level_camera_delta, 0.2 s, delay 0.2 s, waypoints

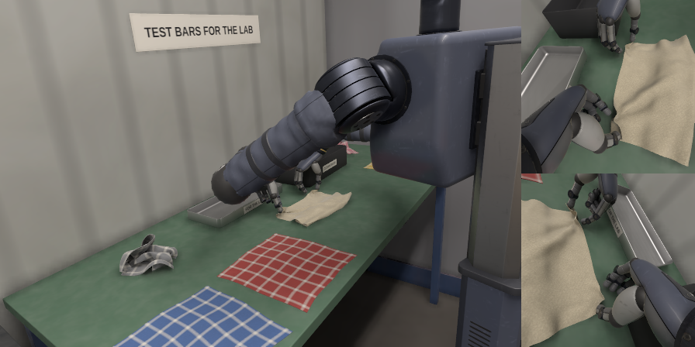R 142 505 1318, 11 99 -9, -98 10 -14, 32, tips 15 23 124, 21 71 125, 4 70 125, -13 71 122, -28 73 109. L 18 503 1155, 32 91 -25, -8 -23 -97, 19, tips 15 -23 124, 15 -70 125, 6 -44 74, -10 -40 66, -21 -39 59. Base. Camera 530, -3 31 95, 100 9 0

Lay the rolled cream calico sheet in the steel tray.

R500480500500500500564t500465499i501535499m500536500r501532500l500528495 L490480500506500508510t500507500i500493500m500500500r500500501l500500500 B500500500
